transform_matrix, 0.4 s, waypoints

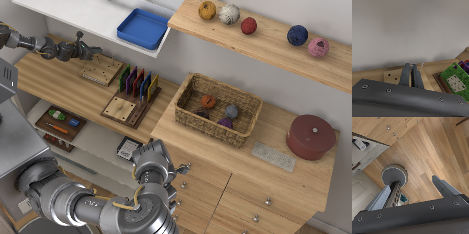R 327 -413 338, 0 0 -100, 0 -100 0, 110. L 718 466 135, 90 -2 -43, -2 -100 1, 7. Base. Camera -32 -734 1415, 47 39 -79, 72 -68 9
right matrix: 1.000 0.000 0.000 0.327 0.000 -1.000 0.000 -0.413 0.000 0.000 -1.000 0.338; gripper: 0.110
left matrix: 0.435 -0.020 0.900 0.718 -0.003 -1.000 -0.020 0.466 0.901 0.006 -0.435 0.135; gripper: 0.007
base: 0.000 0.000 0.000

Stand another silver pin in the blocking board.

left matrix: 0.435 -0.009 0.900 0.724 0.001 -1.000 -0.010 0.488 0.900 0.005 -0.435 0.135; gripper: 0.000
